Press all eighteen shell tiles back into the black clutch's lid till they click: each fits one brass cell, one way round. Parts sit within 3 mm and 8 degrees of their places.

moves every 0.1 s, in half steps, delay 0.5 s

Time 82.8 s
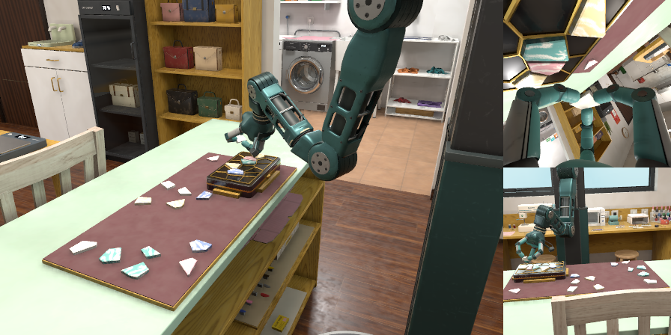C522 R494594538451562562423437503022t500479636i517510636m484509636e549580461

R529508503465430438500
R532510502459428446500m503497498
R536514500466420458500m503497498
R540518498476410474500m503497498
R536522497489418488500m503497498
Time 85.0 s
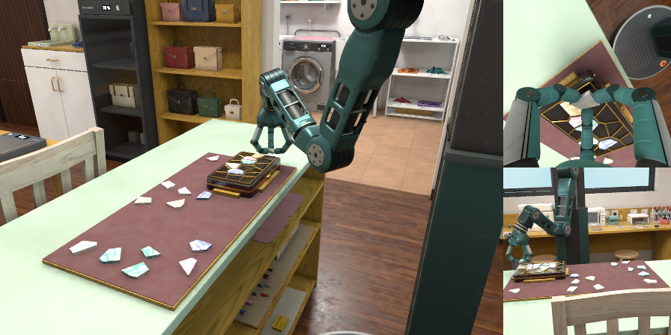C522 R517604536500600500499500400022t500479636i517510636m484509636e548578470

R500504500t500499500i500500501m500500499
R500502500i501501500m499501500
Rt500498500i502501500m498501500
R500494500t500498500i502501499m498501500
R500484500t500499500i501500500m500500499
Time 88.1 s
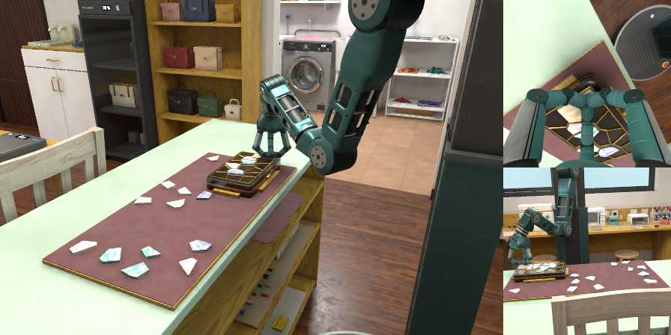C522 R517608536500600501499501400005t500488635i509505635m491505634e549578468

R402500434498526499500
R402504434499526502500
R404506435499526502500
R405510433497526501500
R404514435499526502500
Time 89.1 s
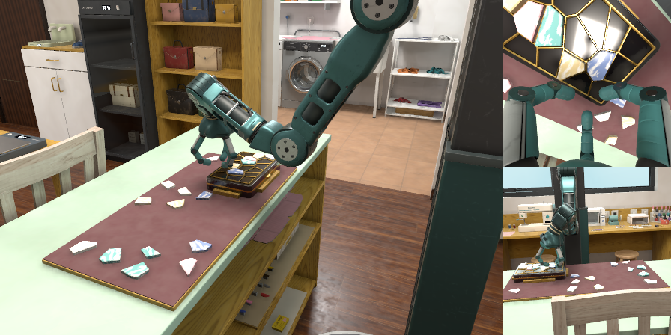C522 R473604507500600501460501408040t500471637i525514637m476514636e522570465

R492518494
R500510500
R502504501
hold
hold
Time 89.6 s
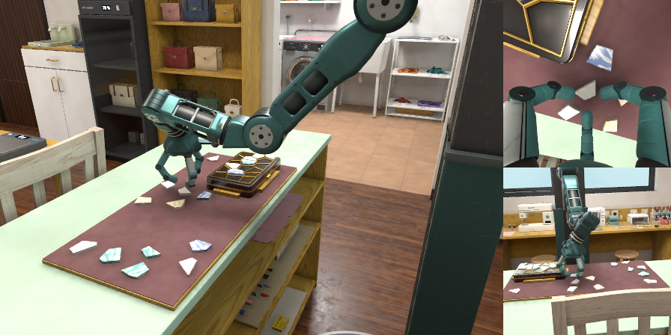C522 R455612495500600500446501416040t500471637i525514637m476514636e509561462

hold
R500518500
R500532500t500504500i497498500m502499500
R500530500t500506500i495497500m504497500
R500520500
Rt500504500i495497500m504497500
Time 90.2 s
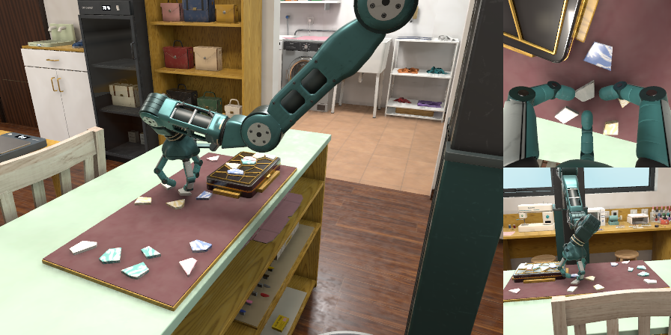C522 R455613495500600500446500416040t500471637i525514637m476514636e509561462

Rt500503500i495497500m504497500
Rt500498500m500500499
Rt500499499i498499499m502499499
Rt500501498i497498497m504498497
hold
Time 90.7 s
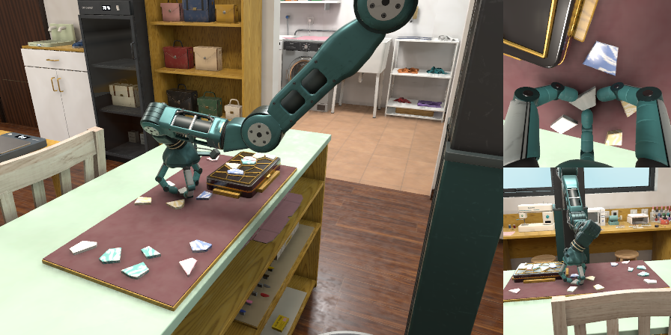C522 R455619495500600500446500416031t500477637i521512637m479512636e509561462

Rt500503499i497498498m504498498
R500490500
R501478498501500503500i498499499
R504460501505506513500
R508450503513512528500
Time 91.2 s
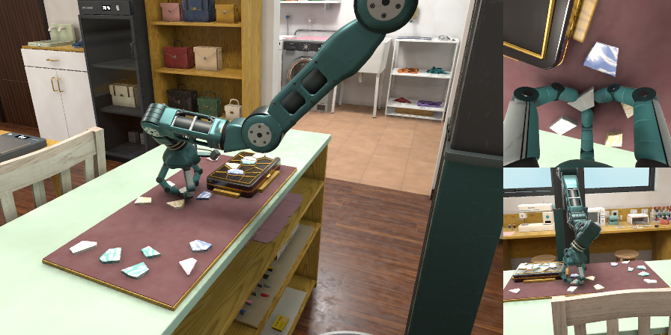C522 R455619495500600500446500416027t500476636i517510636m481511636e509562462

R511452505518520548500
R515462506521526562500
R521464512515538571500
R524460518503554574500
R528462526488566574500
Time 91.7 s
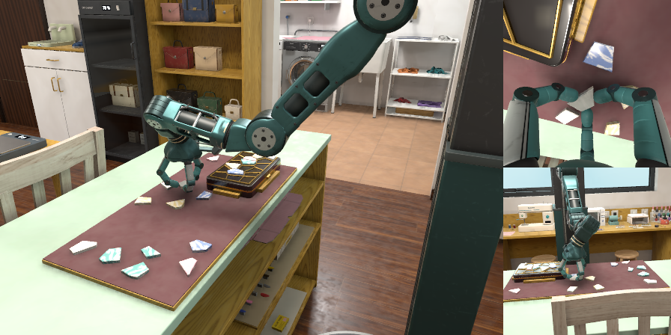C522 R456611495489599505442498418027t500476636i517510636m481511636e514566461

R531470533475570570500
R532476534460572562500
R533480537449570557500
R533486537444568551500
R535490538439570548500
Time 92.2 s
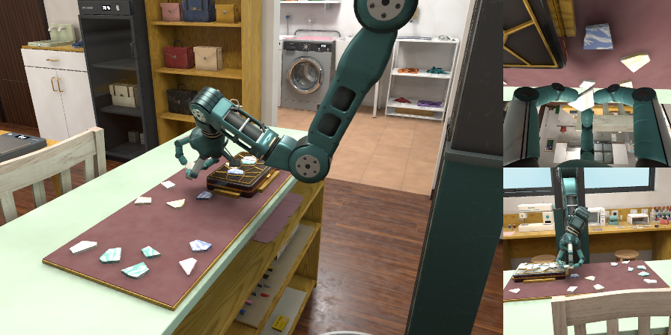C522 R460600500439573530425459448027t500476636i517510636m481511636e539578455

R534492540434568544500
R534496540432566543500t500503498i499499500m504497498
R532500538433568539500
R530502537430570535500
R530502537428572528500
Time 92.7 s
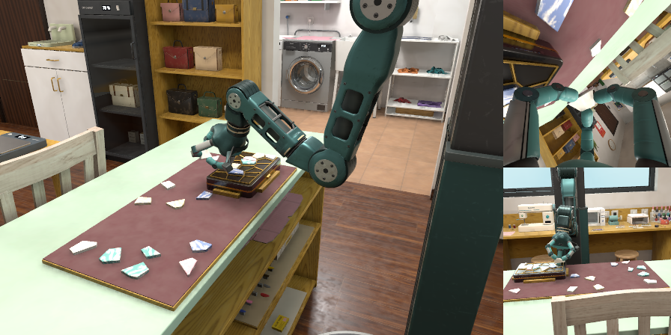C522 R469594510431556547450417526027t500476636i517510636m481511636e548580457

R530504537427572518500
R527506535429574508500
R524508536429576498500
R523508535429576488500
R521510533432576476500
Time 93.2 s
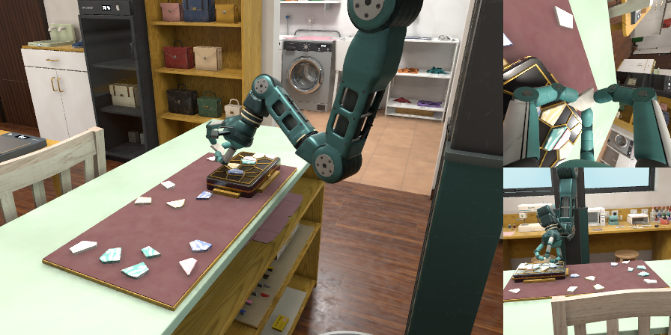C522 R479594521444566550517450585027t500476636i517510636m481511636e550580462

R522512532435578471500
R524516533446584473500
R523520530461580479500
R517522521482562488500
R513520513497540498500
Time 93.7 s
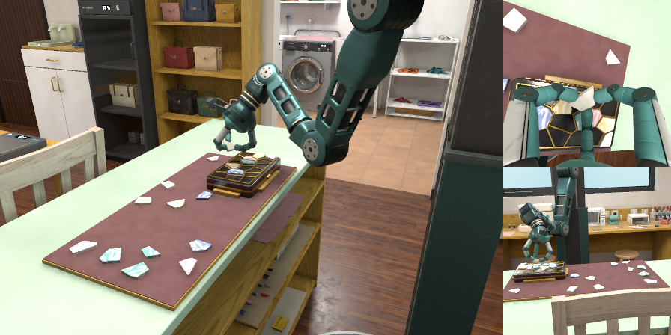C522 R486597530478594525576501565027t500476636i517510636m481511636e543574478

R507518504502518501500
R503512499
hold
R500502500
hold
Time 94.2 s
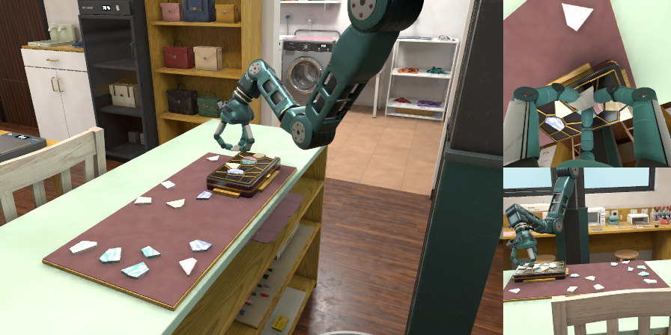C522 R492603536500600500600500507027t500476636i517510636m481511636e541570485

hold
hold
R500506500500504500500
R502512501498508499500
R503512499498506499500
R503510499i499499500m503497498
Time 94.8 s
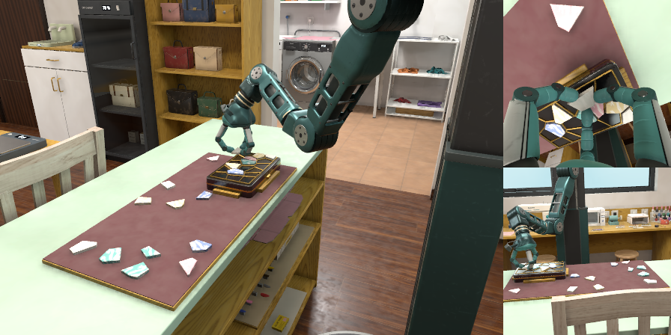C522 R492605536500600500600500505027t500476636i517510636m481511636e541571484

R500506500t500501500i500499500m501499500
R500504500t500499500i501500500m499500500
Rt500498500i501501500m499501500
R500498500t500498500i502501500m498501500
R500492500t500497500i503502500m497502500
R498490499t500504500i497498500m503498500
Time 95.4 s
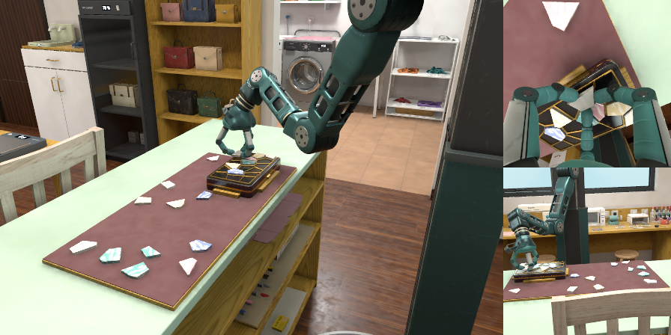C522 R493607536500600500600500501027t500476636i517510636m481511636e542571483

R497492498t500511500m508495500
R494494494t500513500m510494500
R496498495t500504500i495497500m505497500
Rt500503500m504498500
R500504500t500499499i498499499m502499499
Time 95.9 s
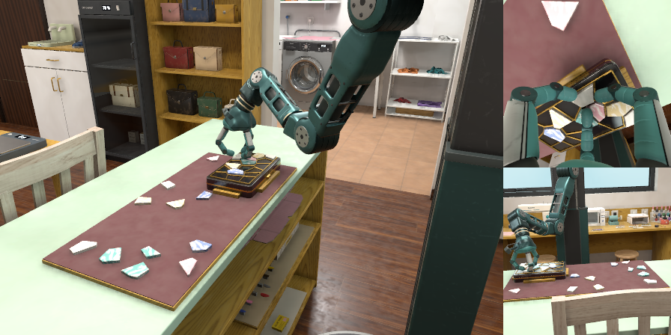C522 R493607536500600500600500501032t500474636i519511637m479512637e542571483

Rt500502498i497499497m504498497
R500504500t500499500i499500500m501500500
Rt500501500i497498499m502499499
R500502500t500502500m502499499
R500504500t500501501i500500501m499500501
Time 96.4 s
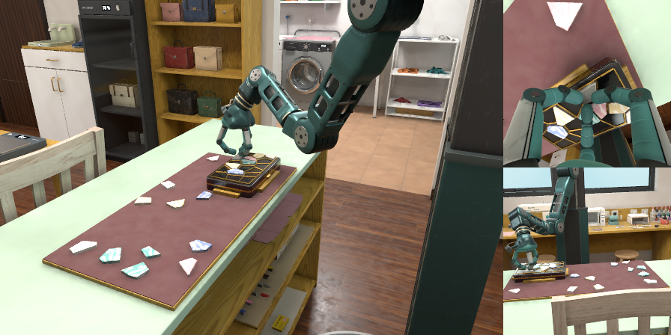C522 R492606536500600500600500501013t500485637i513507637m488507637e541571483

R501510498t500501500i499500500m501500500
R501516498t500501501i501501502m498501502
R502518497i501501501m499501501
R505524496
Rm498501502
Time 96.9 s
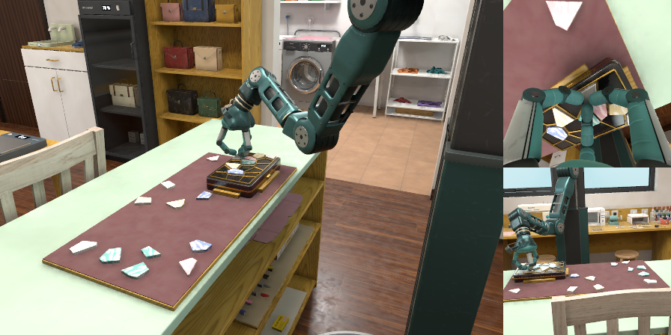C522 R492607536500600500600500501007t500486635i510506635m491505635e542571483

Rt500500502i502501502
R502522497m497502503
Ri502501503
R502518497t500495503i506503503m493504503
R501502498498500499500t500488503i512507503m487508503
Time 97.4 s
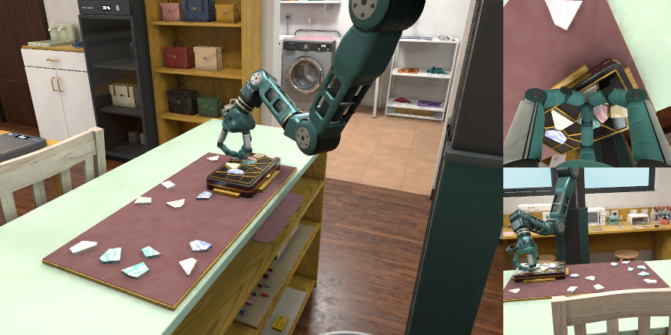C522 R492608535499600501600501501007t500488635i510506635m490506635e542572482

R497484501500502500500t500479505i519511503m480512503
R484476513500514500500t500478502i520512502m481511502
R468478529500528500500t500490499i509505499m493504499
R450492546500544500500t500501498i500500499m501499499
R435506557500558500500t500505498i496498499
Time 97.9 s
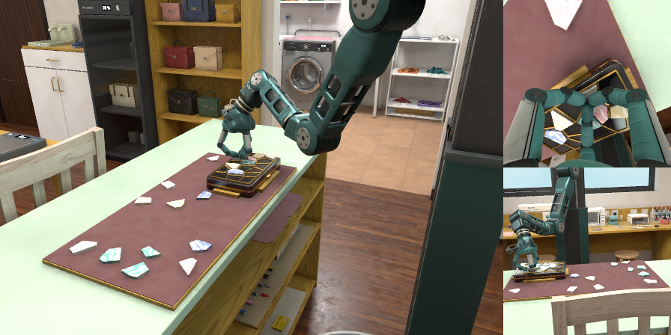C522 R492608535499600501600501501009t500487635i511506635m489506635e542572482

R429518563500564500500t500504499i496498500
R432526561501562498500i498499500
R451528544503546499500
R468526526502530501500
R487522513502514501500
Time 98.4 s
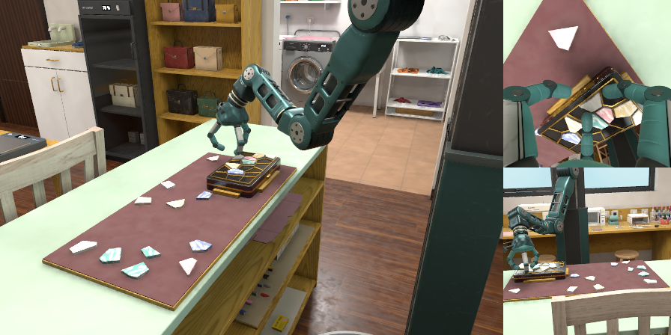C522 R484605543499600500597501475047t500468637i528516637m473516637e535567488

R497514505
R500510500
hold
hold
hold
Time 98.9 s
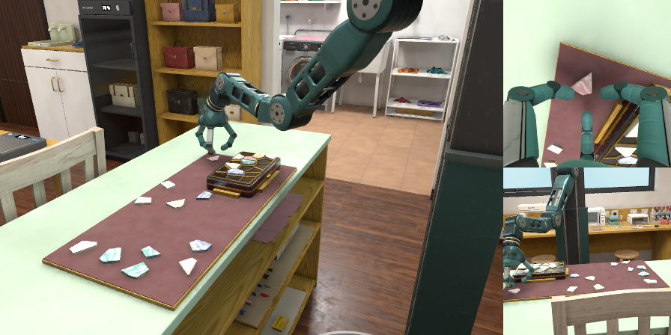C522 R470612555500600499578499437042t500471636i525515637m474515637e525558493

R500500500500502500500
hold
hold
R500516500
R502532501t500503500i497498500m502499500
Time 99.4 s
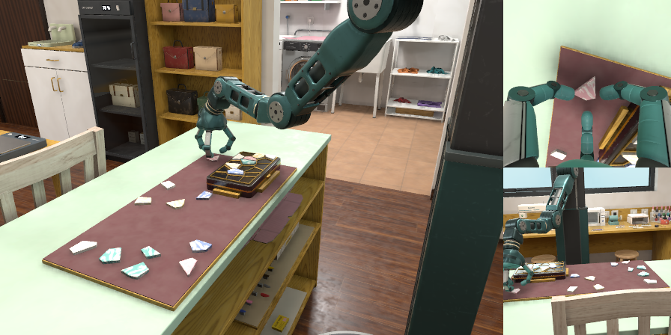C522 R470613555500600500578500437042t500471636i525515637m474515637e525558493

R502530501t500505500i495497500m504497500
R500518500
R500508500t500504500i495497500m504497500
Rt500503500i495497500m504497500
Ri495497500m504497500
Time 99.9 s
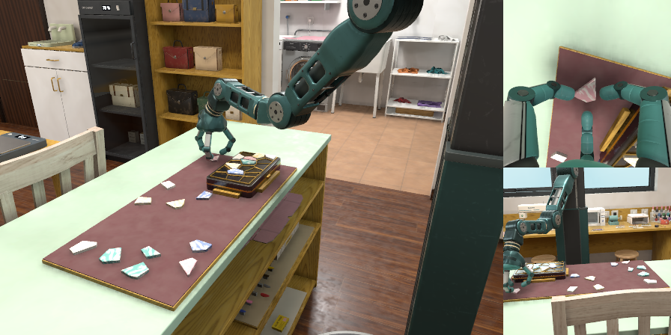C522 R470617555500600500577500436041t500471636i525514637m475515637e525558493

Rt500499500i499499499m501499499
Rt500501498i497498497m503498497
hold
Rt500503498i496498498m504498498
R500490500t500503499
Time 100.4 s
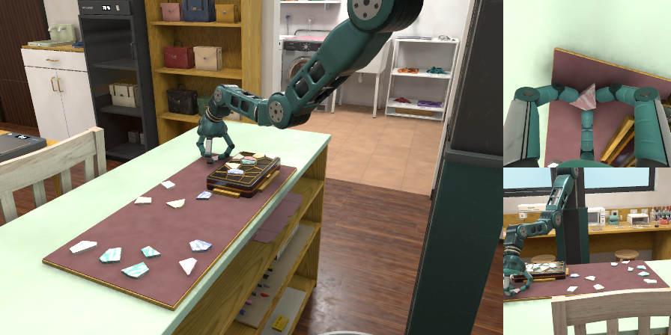C522 R470619556500600500577500436029t500477637i519511637m480512637e525558493

R502478497500498500500
R506466485500492500500m503498499
R511458466500486500500m503498499
R518454437500474500500
R525456413500462500500
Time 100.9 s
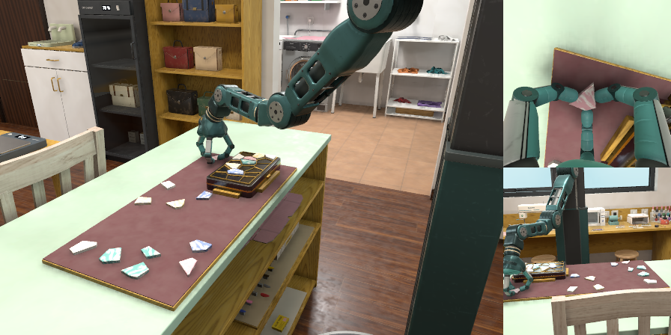C522 R470619556500600500577500436028t500476636i518510636m481511636e525558493

R528462401498458499500
R530468399498456499500
R531476398498454499500
R528484401497456498500
R524498422497466498500
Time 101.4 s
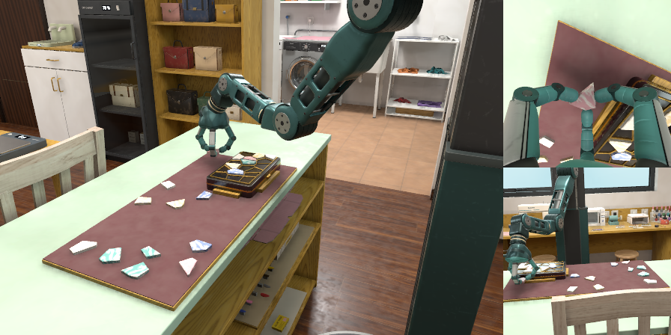C522 R474607543499600501588501453028t500476636i518510636m481511636e531567485

R515510450498478499500
R507516476498488499500
R501514491i497497499m503497499
R500508500i497497499m503497499
Ri497497498m503497498
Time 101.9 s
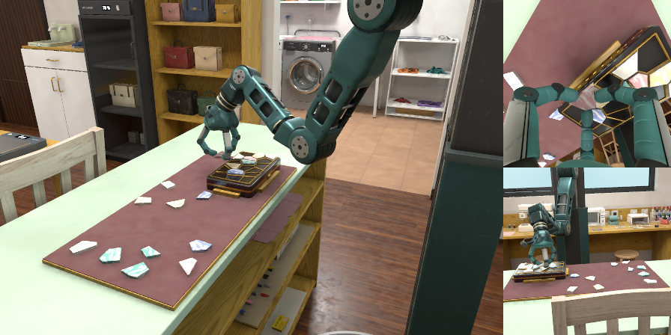C522 R482602517500600501599500489028t500476636i518510636m481511636e539575472

Ri497497498m502497498
Ri498497498m502497498
Ri498497498m502497499
Ri498497498m502497499
Ri498497498m502497499
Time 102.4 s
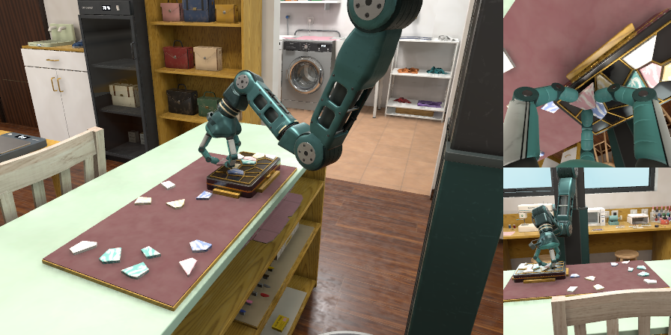C522 R483605514500600500600500495028t500476636i518510637m481511637e541576470

Ri498497498m502497498
R500502500500502500500i498497498m502497498
R500508500500506500500i498497498m502497498
R503512499500510500500i498497498m502497499
R501512498500508500500i498497498m502497499
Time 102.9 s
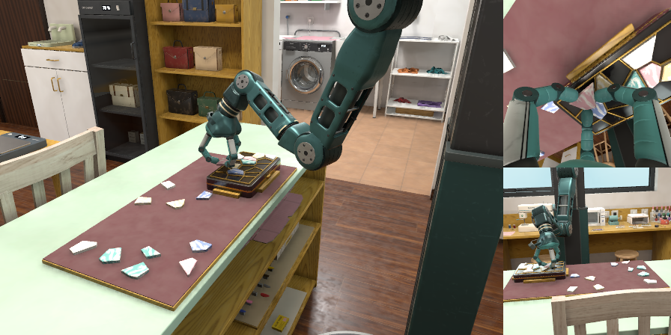C522 R483605514500600500600500495028t500476636i518510637m481511637e541576470

R501508498i498498499m501498499
R500506500t500501500i499499500m501499500
R500504500t500499500i501500500m499500500
Rt500498500i501501500
Rt500498500i502501500m498501500
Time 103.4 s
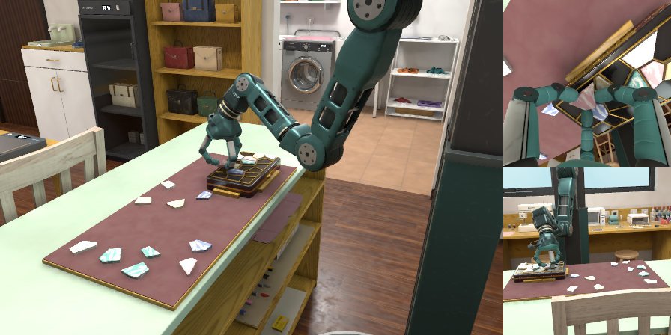C522 R483607514500600500599500489028t500476636i518510636m481511636e542577469

R500494500t500497500i502501500m498501500
R500490500t500504500i497498500m503498500
R497490501t500510500i495497500m508495500
R497494501t500513500m509495500
R497498501t500504500i495497500m505497500
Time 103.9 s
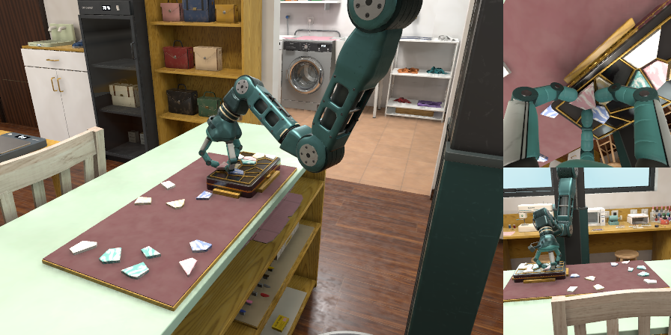C522 R483607513500600500599500489031t500475636i519511637m480512637e542577468

R498502499t500503500i496497500m503498500
Rt500499500i498499499m502499499
R500502500t500502498i497498497m504498497
R500504500t500500499i499500500m501500500
Rt500502499i497498499m502499499
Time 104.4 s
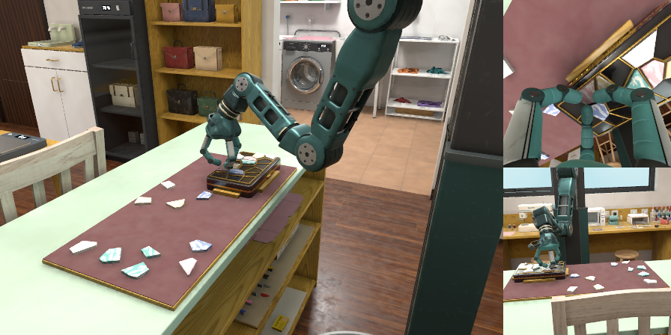C522 R482606514500600500599500489015t500485637i515509637m487508637e541576469

R500504500t500501501i500500501m499501501
R500504500t500501500i499499499m501499499
R503510499t500502499i498499498m503498498
R503516499t500501501i501501501m499500501
R504518498
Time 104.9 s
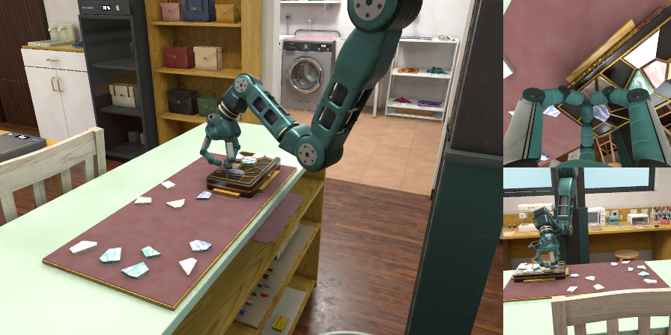C522 R482606513500600500599500489010t500485635i511507636m489506636e542576469

R505520496t500499502
R504522498m497502503
Rt500499502i503502503m496502503
Rt500499503m496503504
Rt500499504i504502504m495503504
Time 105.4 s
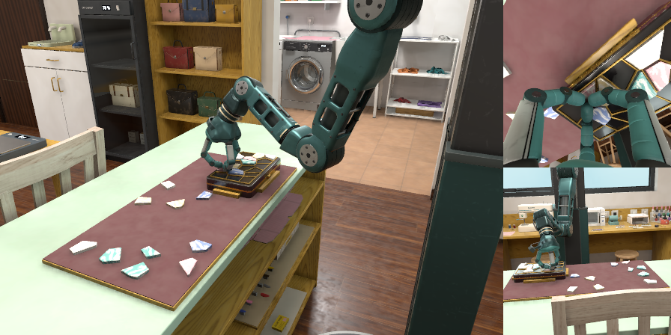C522 R482608513499600501599501489006t500487635i510506635m491505634e542577468

R504516498t500494504i508504504m491505504
R503500499498500499500t500487504i514508504m485509504
R501482496500500500500t500479505i520512504m479512504
R495470479502494501500t500480504i517510502m483510502
R493466454500488500500t500493499i506503499m496502499
R491474421500480500500t500503497i498499498m503498498
R487482397501474498500t500506497i495497498
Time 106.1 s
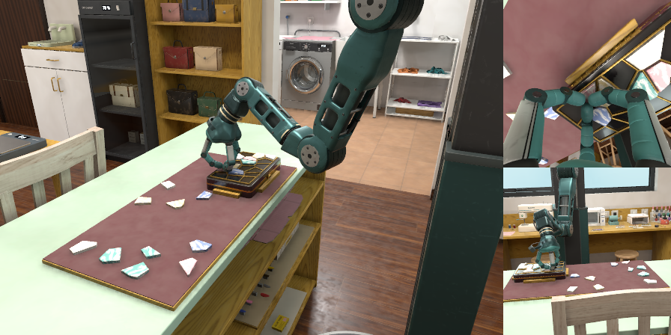C522 R482608513499600501599501489010t500487635i511507635m488507635e543577468

R488490386499472497500m503498499
R486496385498470499500m502499500
R486500385498470499500
R487504383498470499500
R486506385497470501500
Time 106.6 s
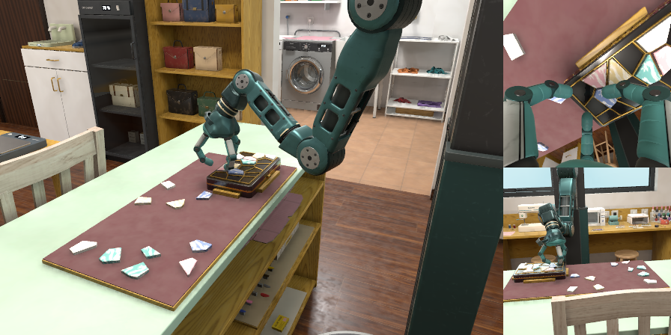C522 R481601500499600501600501501044t500470637i527515637m474515637e543578463

R486506385497470501500
R486508385498470499500
R486512385498470499500
R485516386497472501500
R485518386497472501500
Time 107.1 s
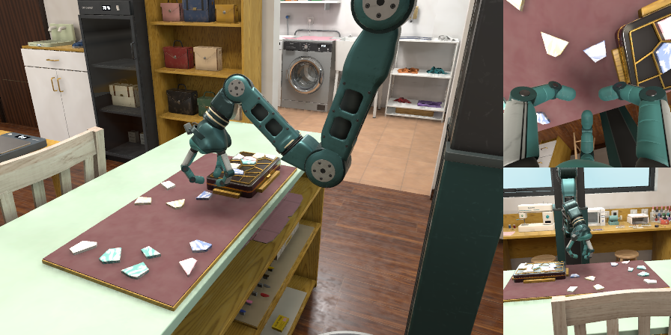C522 R477601468500600502596500529039t500472636i524514636m476514637e546580453

R485522386497470501500
R485528393497472501500
R489532420497480501500
R493532449497488501500
R496524478497494501500
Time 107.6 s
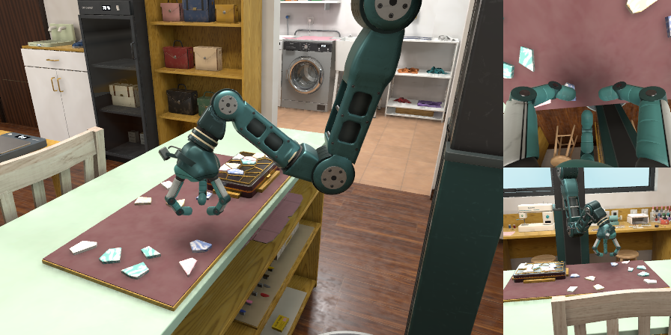C522 R473604437500600501584499554039t500472636i524514636m476514637e544580446

R499516494
hold
hold
R499500502
hold
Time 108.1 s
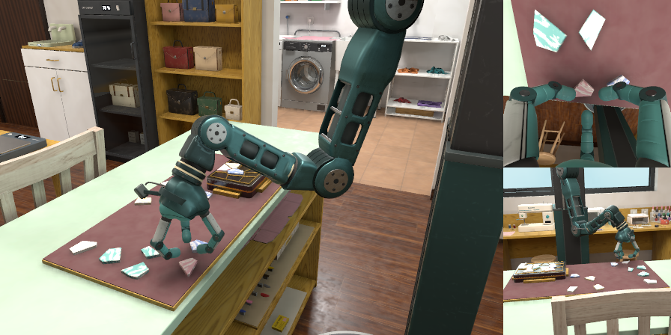C522 R470612415500600501572499569039t500472636i524514636m476514637e542579442

hold
R499516502
R497532501t500502500i498499500m503499500
R500530500t500504500i496498500m504497500
R500520500t500504500
Rt500504500i496498500m505497500
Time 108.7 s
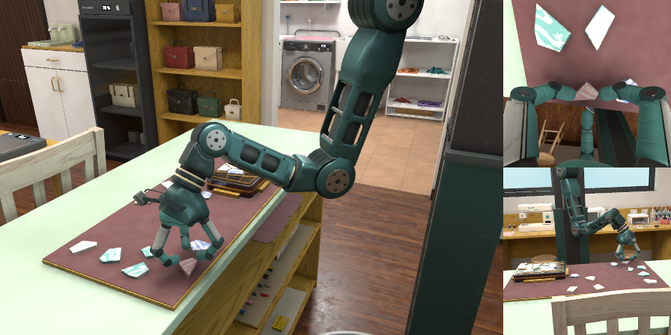C522 R470613415500600500572500570039t500472636i524514636m476514637e543579442

Rt500503500i496498500m505497500
Rt500503500i496498500
Rt500499500i499500500m501500500
R500502500t500501498i498499498m503498497
Ri497498497m504498497
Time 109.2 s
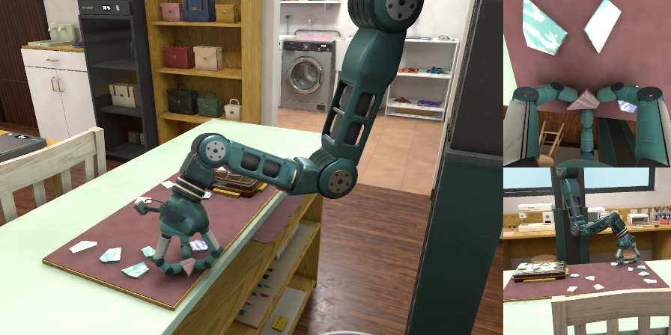C522 R470619415500600500572500570031t500476636i521512636m480512636e544580443

Rt500503499i496498498m505497498
Rm504498498
R500494500
R500486500
R502476511500504500500
R509466530500512500500
